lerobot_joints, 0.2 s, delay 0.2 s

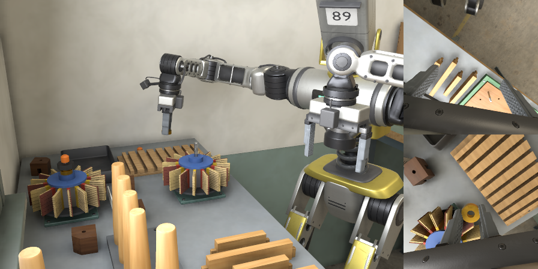R joints 78 89 -64 115 -90 101 75, 347 -432 164, 6 -8 -99, -77 -64 0, 29. L joints 119 46 -94 113 -65 98 -112, 369 164 247, 0 0 -100, 0 100 0, 110. Torso joints 370. Base. Camera 1144 577 585, -65 -69 -32, -73 69 0
{"right_j1.pos": 77.9, "right_j2.pos": 89.4, "right_j3.pos": -64.2, "right_j4.pos": 114.7, "right_j5.pos": -90.1, "right_j6.pos": 101.0, "right_j7.pos": 74.7, "right_grip.pos": 26, "left_j1.pos": 118.7, "left_j2.pos": 45.6, "left_j3.pos": -93.9, "left_j4.pos": 112.6, "left_j5.pos": -65.0, "left_j6.pos": 97.6, "left_j7.pos": -111.9, "left_grip.pos": 100, "t1.pos": 370.0, "forward.pos": 0.0, "left.pos": 0.0, "turn_left.pos": 0.0}

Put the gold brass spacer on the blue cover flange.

{"right_j1.pos": 87.3, "right_j2.pos": 74.7, "right_j3.pos": -67.1, "right_j4.pos": 122.5, "right_j5.pos": -85.0, "right_j6.pos": 108.2, "right_j7.pos": 97.5, "right_grip.pos": 17, "left_j1.pos": 118.7, "left_j2.pos": 45.6, "left_j3.pos": -93.9, "left_j4.pos": 112.6, "left_j5.pos": -65.0, "left_j6.pos": 97.6, "left_j7.pos": -111.9, "left_grip.pos": 100, "t1.pos": 370.0, "forward.pos": 0.0, "left.pos": 0.0, "turn_left.pos": 0.0}
